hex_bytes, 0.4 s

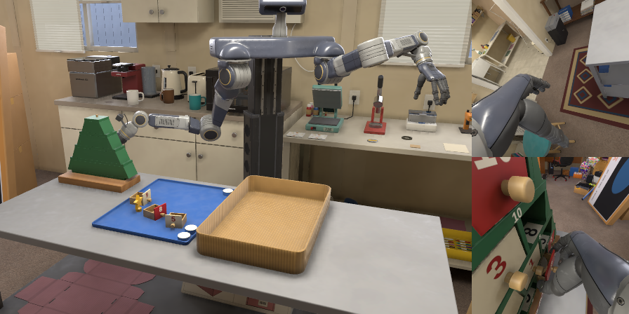R -552 564 1629, -20 81 -54, -94 1 35, 38, tips 15 10 125, 15 82 125, 6 44 68, -10 41 60, -21 40 54. L 736 293 1588, 0 100 0, -32 0 95, 96, tips 15 12 123, 21 -106 124, 4 -106 125, -13 -107 122, -28 -104 102. Base. Camera 629, 0 32 95, 100 0 0

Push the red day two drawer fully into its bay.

7426FA6D58AA81F6E59F07FF8108008008008008007F384B80180083F8107ED83B8008027FF800800800000800800800800800800800800800800800800800800800800800800
